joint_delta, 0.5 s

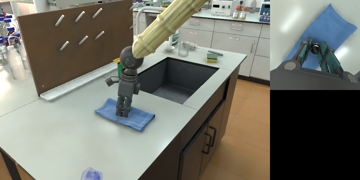R joints 132 15 -9 86 -6 -34 5, 859 -465 835, 18 -6 -98, -31 -95 0, 29. Torso joints 520. Camera 898 276 1328, -11 -87 -48, -99 13 -2

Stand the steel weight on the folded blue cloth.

R499501500499500500500526
